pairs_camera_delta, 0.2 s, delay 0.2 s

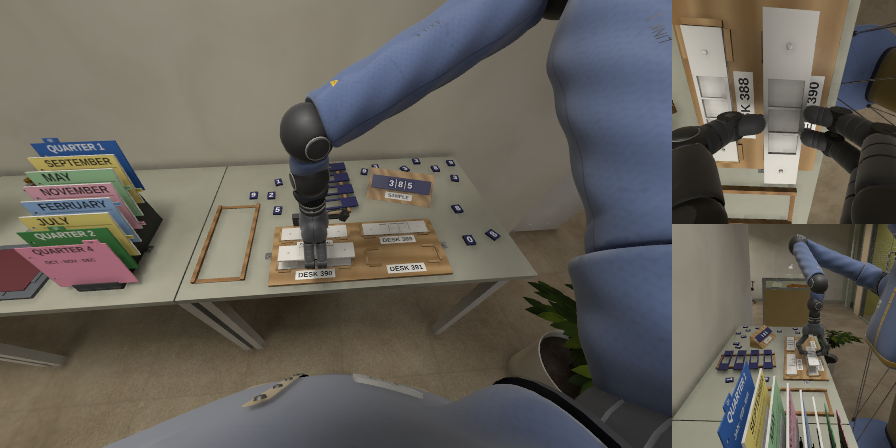R -55 78 640, -1 65 76, 7 76 -65, 40, tips 0 -32 159, 15 31 160, -15 31 160. Base. Head 1 50. Camera 606, 0 -64 -76

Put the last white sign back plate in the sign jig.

position x=+100 y=-3 z=+7 rotation rx=-0.2 ry=+0.4 rz=-0.3 grip=-15 thumb thumb_x=+0 thumb_y=+7 thumb_z=-3 index index_x=+0 index_y=-6 index_z=-2 middle middle_x=+0 middle_y=-5 middle_z=-2 | base forward=+0 left=+0 turn_left=+0.0
